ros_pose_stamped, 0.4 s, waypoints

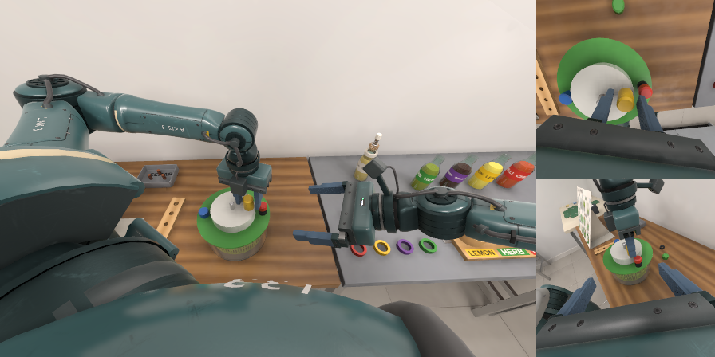R 342 114 1070, -19 87 -45, 98 22 1, 110. L 328 265 1005, 1 -1 -100, 28 -96 1, 41. Base. Head 34 46. Camera 96 46 1413, 58 39 -72, 56 -83 0
right_pose: {position: {x: 0.3420, y: 0.1137, z: 1.0697}, orientation: {x: -0.533, y: -0.666, z: -0.329, w: 0.406}}
right_gripper: {position: 0.1100}
left_pose: {position: {x: 0.3284, y: 0.2652, z: 1.0045}, orientation: {x: 0.990, y: 0.142, z: 0.003, w: 0.003}}
left_gripper: {position: 0.0406}
base: {forward: 0.0000, left: 0.0000, turn_left: 0.000}
head: {pan: 0.600, tilt: 0.799}

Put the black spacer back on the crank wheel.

right_pose: {position: {x: 0.3420, y: 0.1131, z: 1.0709}, orientation: {x: -0.530, y: -0.666, z: -0.331, w: 0.407}}
left_pose: {position: {x: 0.3338, y: 0.2750, z: 1.0295}, orientation: {x: 0.990, y: 0.142, z: 0.005, w: 0.002}}
left_gripper: {position: 0.0408}
base: {forward: 0.0000, left: 0.0001, turn_left: 0.000}
